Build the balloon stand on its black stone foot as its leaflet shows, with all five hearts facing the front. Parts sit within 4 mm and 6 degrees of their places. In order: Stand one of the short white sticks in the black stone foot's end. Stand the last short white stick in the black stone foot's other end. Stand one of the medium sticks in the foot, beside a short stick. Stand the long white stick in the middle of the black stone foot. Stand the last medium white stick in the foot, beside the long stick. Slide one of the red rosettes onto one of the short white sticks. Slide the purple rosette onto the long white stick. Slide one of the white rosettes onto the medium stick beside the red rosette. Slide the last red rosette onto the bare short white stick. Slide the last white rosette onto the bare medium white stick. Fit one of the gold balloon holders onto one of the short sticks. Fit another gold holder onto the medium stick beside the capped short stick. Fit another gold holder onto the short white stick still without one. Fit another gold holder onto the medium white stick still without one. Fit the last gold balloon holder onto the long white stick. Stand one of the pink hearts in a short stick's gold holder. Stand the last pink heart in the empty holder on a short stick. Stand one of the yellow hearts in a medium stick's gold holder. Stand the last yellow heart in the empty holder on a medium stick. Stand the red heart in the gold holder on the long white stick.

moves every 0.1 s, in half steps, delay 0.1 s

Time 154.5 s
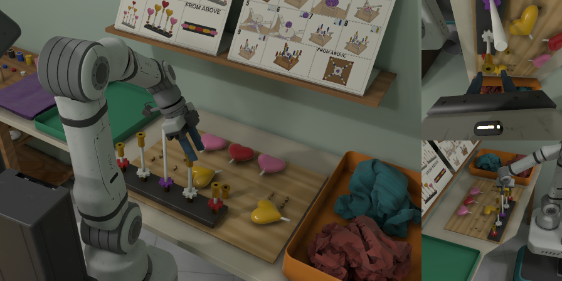C534 R496675487542589484535500594041e444580417

R569542514504514513500
R575556520506516514500
R572572522507516513500
R558582527508516511500
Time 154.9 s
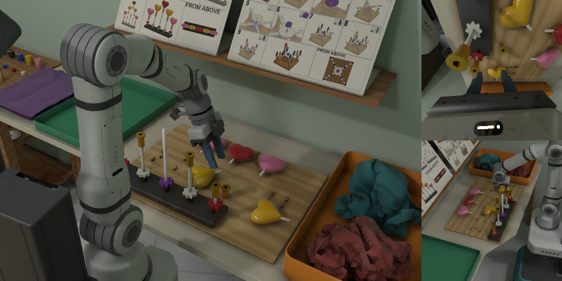C534 R511685490531594484545501590041e449579431

R534586530506516510500
R513584531505514507500
R496574525504510504500
R491558518504508502500
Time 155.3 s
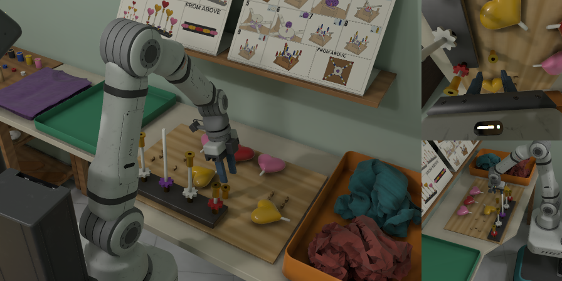C534 R517703496523596485554501584041e462583448

R494532508
R496512503
hold
hold
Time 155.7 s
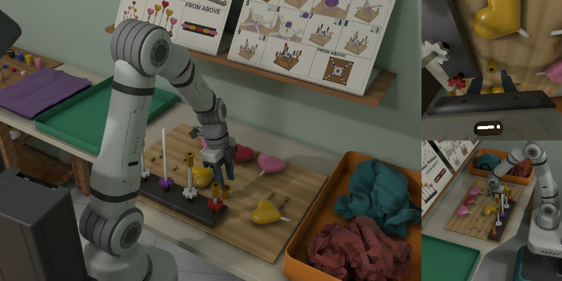C534 R516709498522596485556500583041e466585454

R500510500
R500522500
R500528500
R500526500
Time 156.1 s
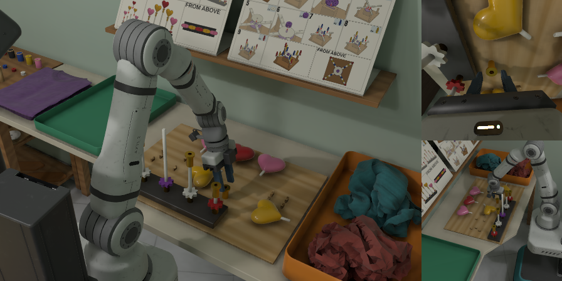C534 R516712498522596485556500583041e467586456

R500520500
R500512500
R500506500
hold
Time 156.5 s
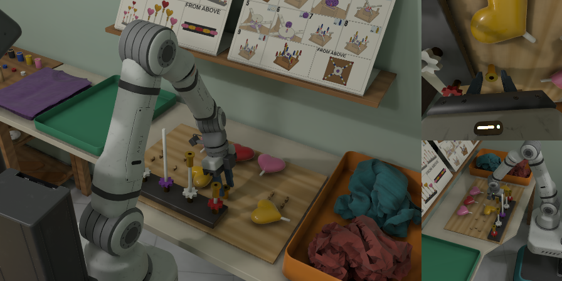C534 R516716498522596485556500583041e469587459

hold
hold
R500498500500500500460
hold
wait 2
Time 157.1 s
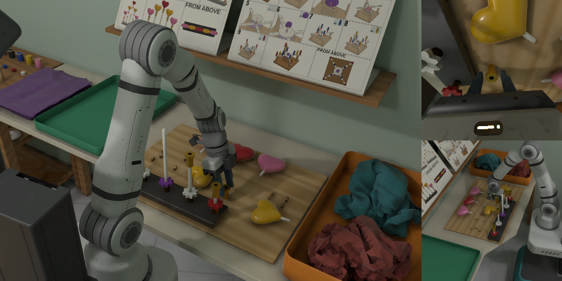C534 R516716498522596485556500583035e469587459

hold
hold
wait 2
R499478502
R496452507500498500500
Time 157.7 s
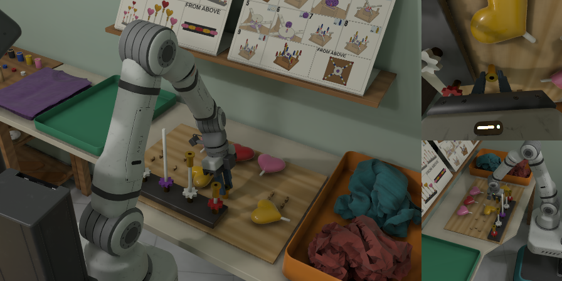C534 R516716498522596485556500583027e469587459

R492436521500496500500
R485430530499494502500
R474422534499492502500
R463414529497490501500
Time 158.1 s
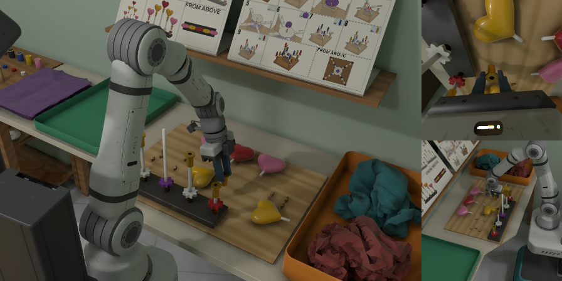C534 R515706501522596486555500584027e464584453

R453412519497490501500
R445416508499488502500
R439418496500488500500
R436418490500488500500
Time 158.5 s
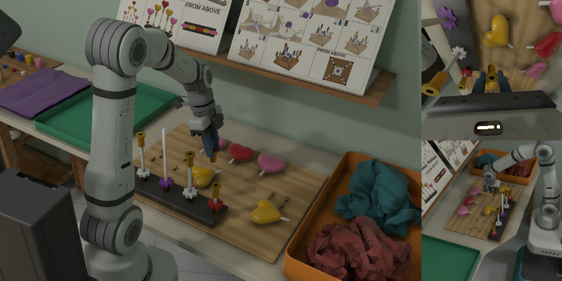C534 R505686506523596487547501588027e455581443

R435420487500490500500
R436422486502490501500
R434424485500488500500
R433426482500488500500
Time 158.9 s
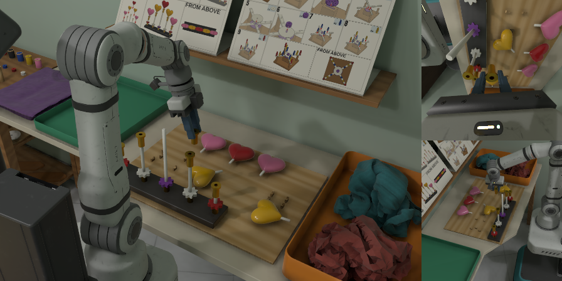C534 R491668504525596489540500592027e447579428

R435434483500490500500
R441444484499490502500
R453462487499492502500
R462480490500494500500
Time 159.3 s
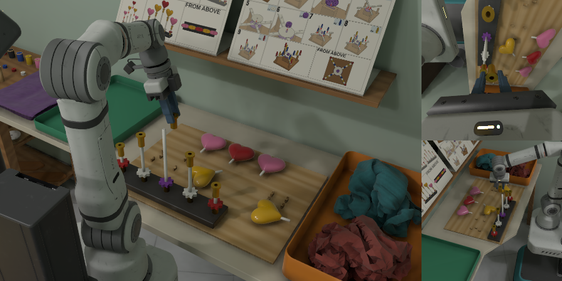C534 R477654500526596492532500595027e445580415

R479492494
hold
hold
hold
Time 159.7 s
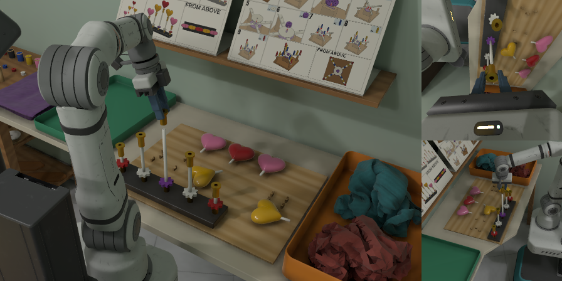C534 R472651499526596493529499596027e445580412

R500502500
R500506500
R501508503
R501510503
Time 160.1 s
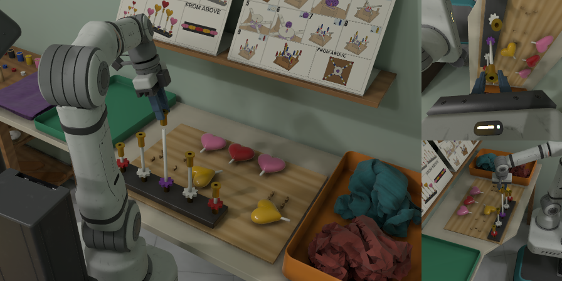C534 R472652499526596493529500596027e445580412

R500512500
R501512498
R500510500
R500510500
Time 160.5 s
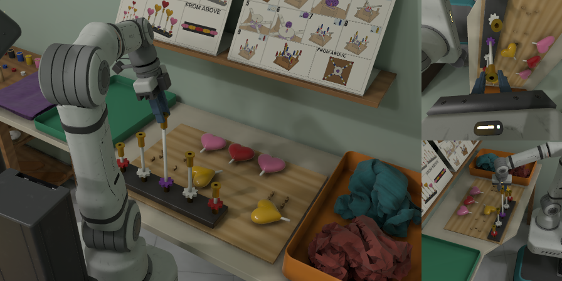C534 R472654499526596493529500596027e445580413

R500512500
R500512500
R500512500
R500510500
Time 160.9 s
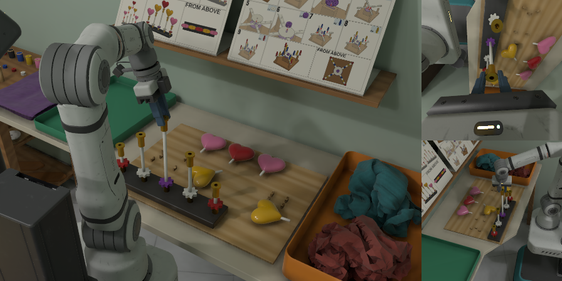C534 R472656499526596493529500596027e445580413

R498510499
R498510499
R500512500
R500510500
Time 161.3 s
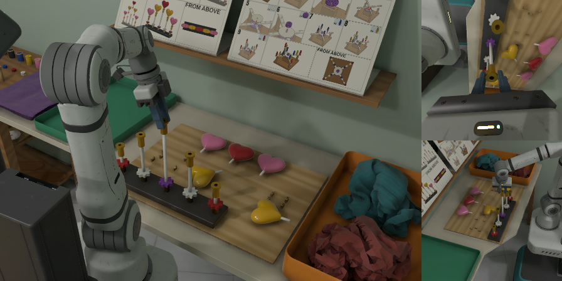C534 R472659499526596493529499596027e445580413

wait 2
R500502500
hold
R500502500500500500514
hold
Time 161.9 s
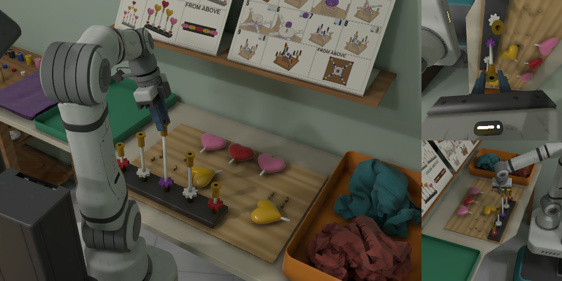C534 R472660499526596493529499596027e445580414

hold
hold
hold
hold
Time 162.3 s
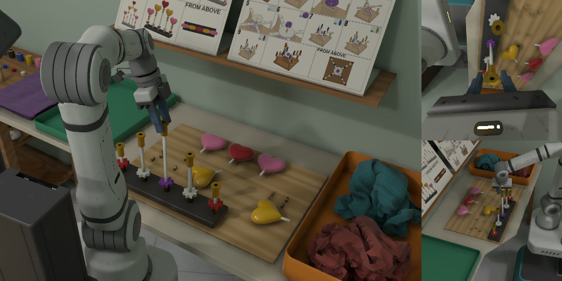C534 R472660499526596493529500596041e445580414

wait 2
R498490499500500500540
R497482501500500500540
R498478504502500501540
R503482504500500500540
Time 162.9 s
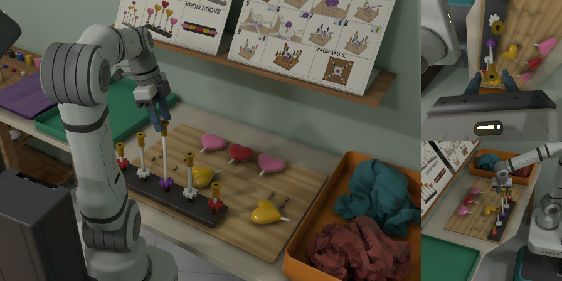C534 R472659499526596493529499596048e445580413

R511484505500500500532
R519486507
R527488509
R532492512503500499500
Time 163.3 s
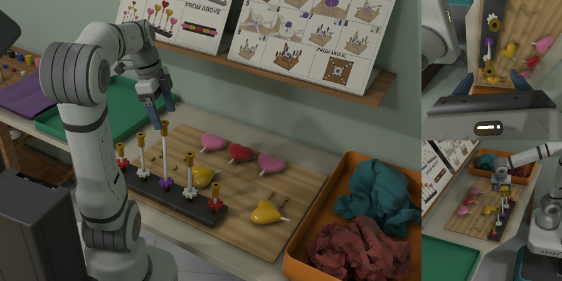C534 R473655500526596493529499596088e445580414

R533498514
R532504516503500499500
R530508520
R527510518503500499500
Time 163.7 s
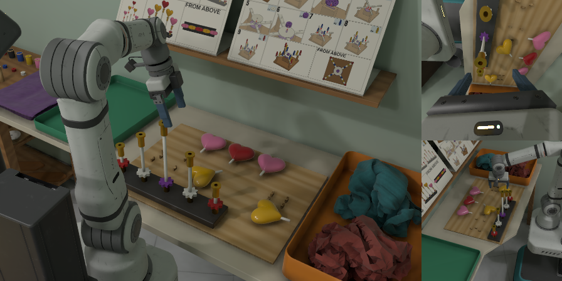C534 R479654502526596494529498596093e445580417

R523512516
R520512514
R520510514503502499500
R516508513
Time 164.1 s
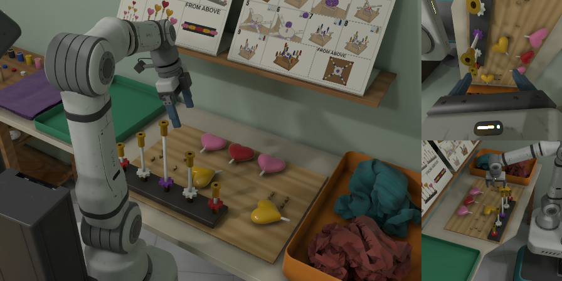C534 R486657507526596496529497596093e446579422

R510506507
hold
hold
hold
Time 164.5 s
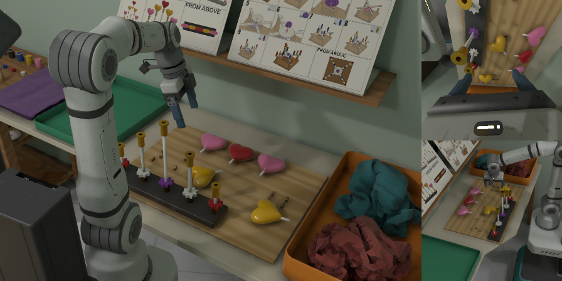C534 R488658508526596496530495595093e446579424

B499500496
B498500485
B496500468
R501500498 B493500449
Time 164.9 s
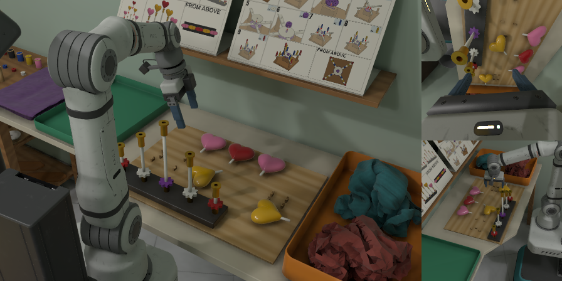C534 R488658508526596496531495595093e446579423

B491501430
R501498498 B489500416
R503500499 B488500407
B488500399
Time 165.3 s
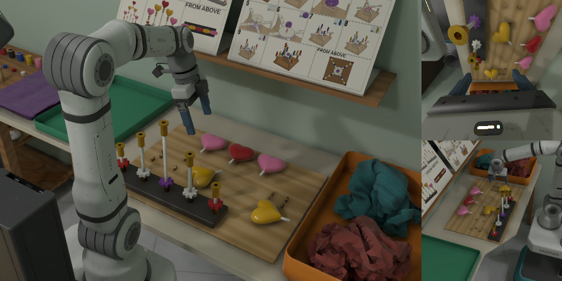C534 R498658498526596493542495591093e445579420

B490500399
B491501402
B492501413
B494500430
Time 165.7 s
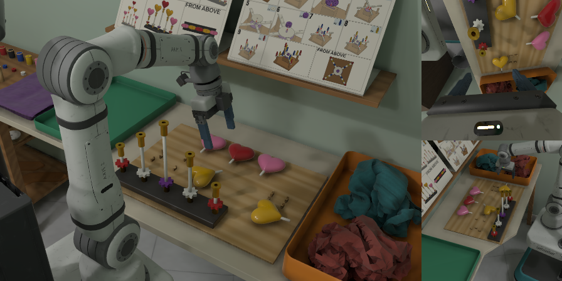C534 R511658481524596488559495581093e444579415

B496500449
R497500501 B496500467
R499500502 B489501480
B477501487
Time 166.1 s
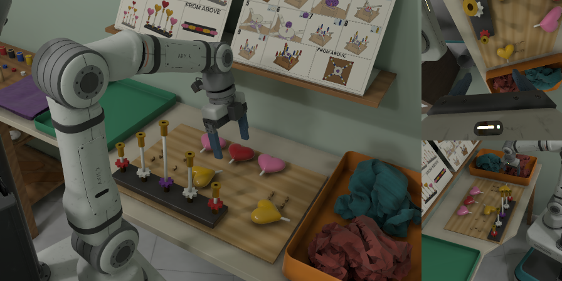C534 R517658471522596486567495574093e443579412

R494496499 B465500492
B459500494
B457500494
B460500494
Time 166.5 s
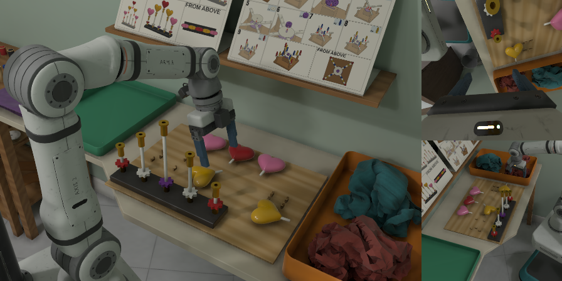C534 R507658462522596486568495573093e433579404

B468500494
B479500494
hold
hold
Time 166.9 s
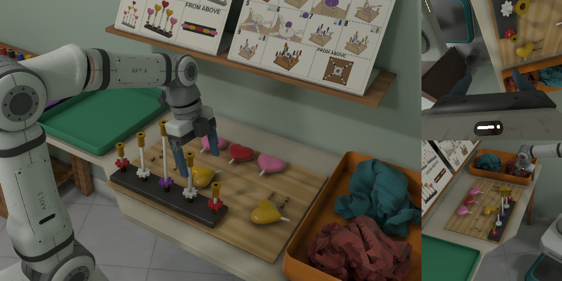C534 R497658453522596486568495573093e423579395

hold
hold
hold
hold
